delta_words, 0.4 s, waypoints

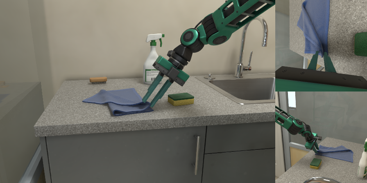R 41 289 824, -57 82 -5, 82 57 8, 24. Camera 1239, 0 29 96, 100 0 0

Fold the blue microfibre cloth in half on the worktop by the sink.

R left 27 up 38 away 19 tipaway 4 ccw 6 tipright 3 open 13
